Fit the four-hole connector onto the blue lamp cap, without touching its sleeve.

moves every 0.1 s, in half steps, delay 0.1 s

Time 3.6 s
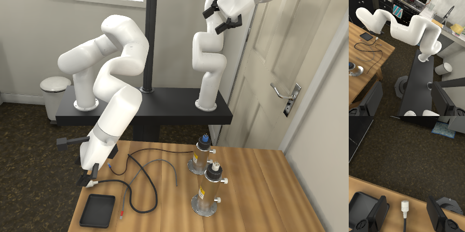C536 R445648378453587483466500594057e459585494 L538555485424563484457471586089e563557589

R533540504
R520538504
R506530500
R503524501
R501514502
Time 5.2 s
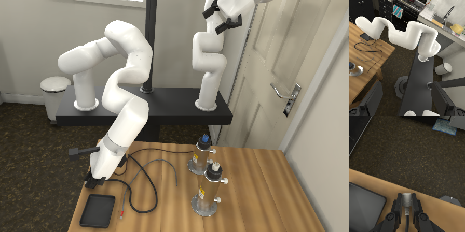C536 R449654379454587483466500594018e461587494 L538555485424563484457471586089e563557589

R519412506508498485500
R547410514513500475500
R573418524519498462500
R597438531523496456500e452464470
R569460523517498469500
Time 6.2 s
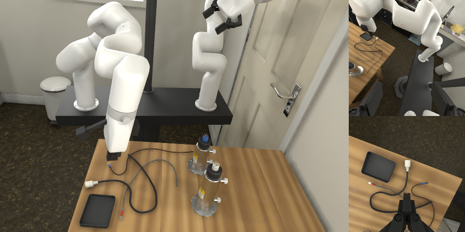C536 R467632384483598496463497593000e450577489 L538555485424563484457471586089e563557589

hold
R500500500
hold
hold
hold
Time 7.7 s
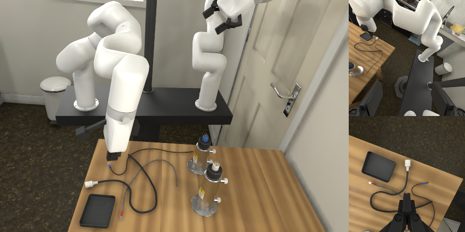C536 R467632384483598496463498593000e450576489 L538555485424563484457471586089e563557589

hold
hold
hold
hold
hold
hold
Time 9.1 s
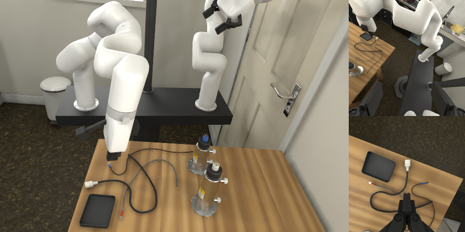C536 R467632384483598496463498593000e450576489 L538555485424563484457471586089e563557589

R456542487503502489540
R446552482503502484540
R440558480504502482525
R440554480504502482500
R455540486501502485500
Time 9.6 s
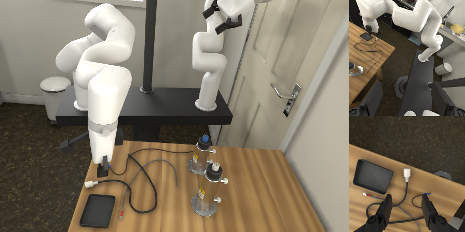C536 R455643380494600499464499593058e446575486 L538555485424563484457471586089e563557589

R474528492501500491500
R488512496501500496500
hold
hold
hold
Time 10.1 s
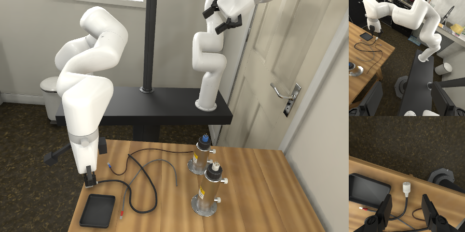C536 R450648379500600500465500594058e445576485 L538555485424563484457471586089e563557589

hold
R500500500
R500506500500500500478
R500518500
R500532500
R500544500
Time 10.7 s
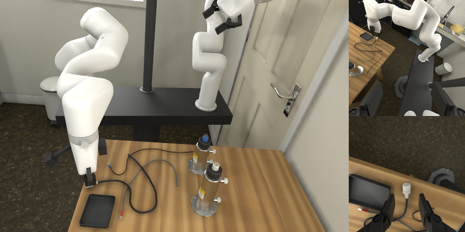C536 R450651379500600500464500593036e446576484 L538555485424563484457471586089e563557589

R500542500
R500536500e501504497
R501518497
R497508499
hold
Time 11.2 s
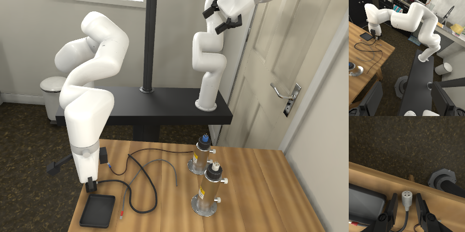C536 R450658378500600500465500594036e446578483 L538555485424563484457471586089e563557589

hold
R502498499500500500464
R500498500
hold
hold
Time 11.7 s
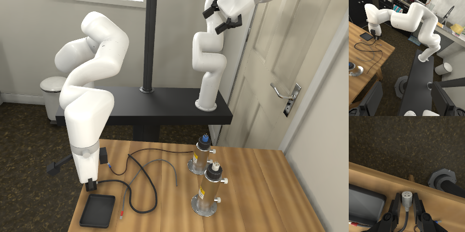C536 R450658378500600500465500594018e446578483 L538555485424563484457471586089e563557589

hold
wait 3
R500482500499500498500
R503458501501500496500
R507426502503498491500
R519412506509498484500
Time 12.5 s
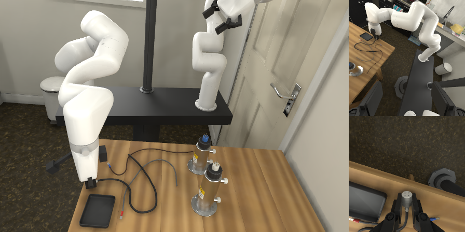C536 R450653379502600500465501594018e445575484 L538555485424563484457471586089e563557589

R547410516514498474500
R578418524519498462500
R604432535523496454500
R611440536525494449500
R616440537525494447500e468502473
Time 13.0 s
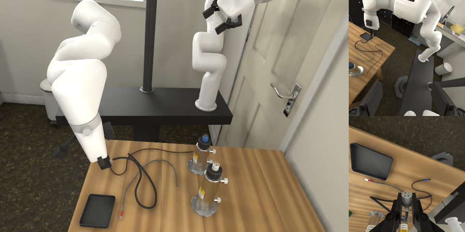C536 R466634384528595514462498593018e437573480 L538555485424563484457471586089e563557589

R618442536525494447500e472504474
R618442538525496447500
R616444539526496447500
R614452538527496449500
R609458535525496449500
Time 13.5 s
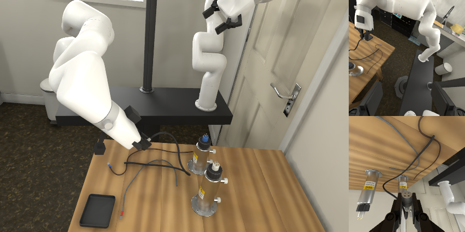C536 R495619393563570533457496590018e433575475 L538555485424563484457471586089e563557589

R606464534523496450500
R602472533523496450500e523526492
R599478530522496453500e527532493
R599484532522496453500e532536494
R592486528523498454500e527538493
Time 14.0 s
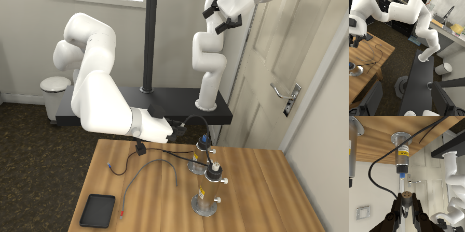C536 R520611401582533546452498588018e438582473 L538555485424563484457471586089e563557589

R587494528521498457500e529542492
R573504524518498465500e528542495
R554520518514498472500
R530532509
R511536503
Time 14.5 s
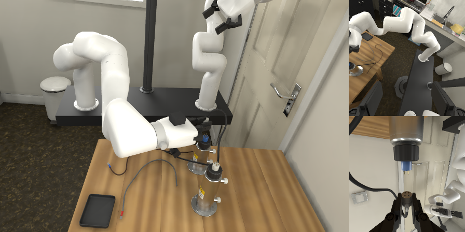C536 R537612407586502551449500586018e443592471 L538555485424563484457471586089e563557589

R501520497
hold
R501504502500500500500
hold
hold
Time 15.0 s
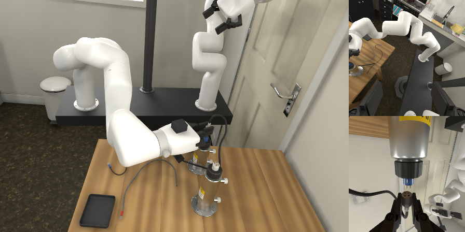C536 R538616407587500550450500587018e444592471 L538555485424563484457471586089e563557589

hold
R500504500500502500500
R501510502
R501514504501502497500
R501510504501502497500
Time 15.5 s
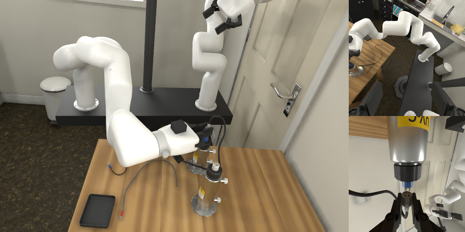C536 R538618407587500549451500587018e444592471 L538555485424563484457471586089e563557589

R501506502
hold
hold
hold
R498502501498500501500
R498504501
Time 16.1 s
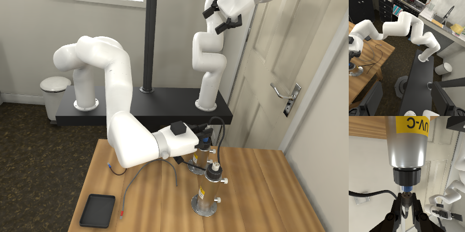C536 R538618407587499549451500587018e444591472 L538555485424563484457471586089e563557589

R498506501
R500508500
R500510500
R500512500501500502500
R500514500
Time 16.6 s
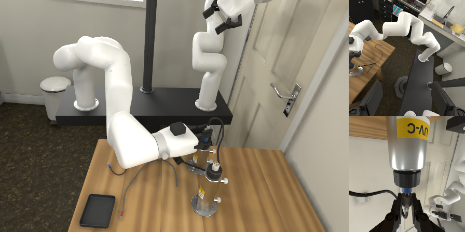C536 R538619407587500549451501587018e444592472 L538555485424563484457471586089e563557589

R500514500
R500518500501500504500
R500520500
R498524501
R497526499
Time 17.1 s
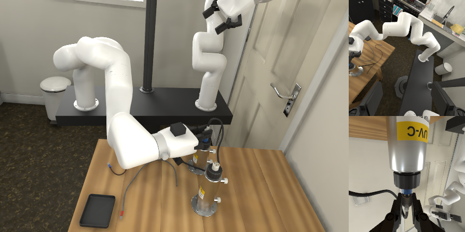C536 R538620407587500549451501587018e444592471 L538555485424563484457471586089e563557589

R497530499
R497532499
R497534499502502506500
R497536499503502508500
R497538499
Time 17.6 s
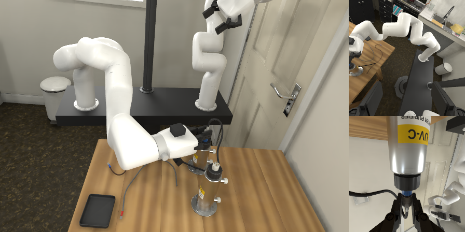C536 R538620407587500549451501587018e445592471 L538555485424563484457471586089e563557589

R497542499
R497540499503500508500
R497540499
R497538499
R497534499
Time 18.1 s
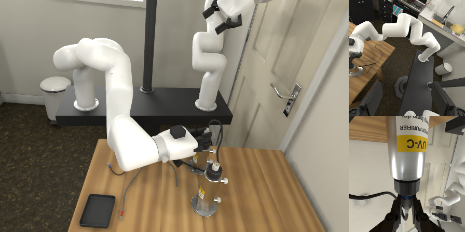C536 R538623407587500549451500587019e445593471 L538555485424563484457471586089e563557589

hold
hold
R497522499501502504500
R498514501501500502500
R498508501500500500500
R498502501499500498500
R500498500
R500494500499500498500
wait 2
R500496500
R500500500500500500528
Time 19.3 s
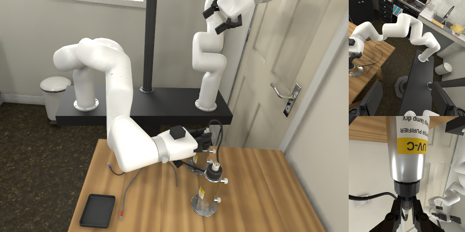C536 R538623407587500549451500587018e445593471 L538555485424563484457471586089e563557589

hold
hold
hold
R497504499
R485500492
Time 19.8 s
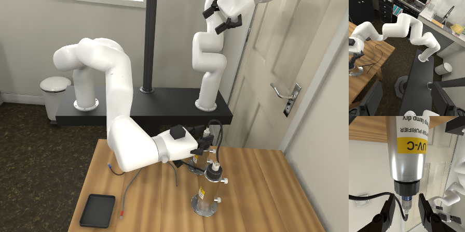C536 R538623407587500549451500587047e445593471 L538555485424563484457471586089e563557589

R472496484
R450484470
R440468465
R437452464
R446448470
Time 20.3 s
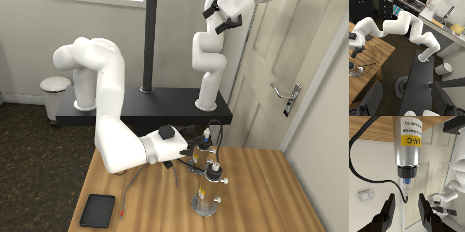C536 R526617401588500548452500588046e440592468 L538555485424563484457471586089e563557589

R461454479
R472470484e492500494
R485486494
R497494499
hold
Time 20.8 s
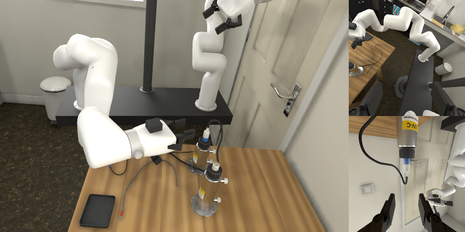C536 R520610398587500549451500587046e438592467 L538555485424563484457471586089e563557589

hold
hold
hold
hold
hold
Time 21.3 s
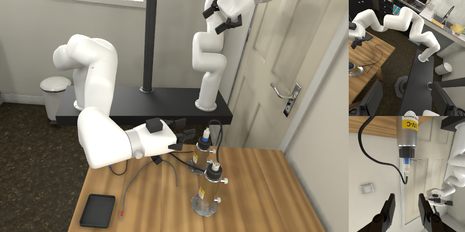C536 R520610398587500549451500587046e437592467 L538555485424563484457471586089e563557589

hold
hold
hold
hold
hold
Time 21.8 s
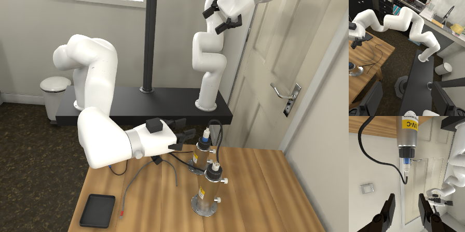C536 R520610398587500549451500587047e437592467 L538555485424563484457471586089e563557589

done
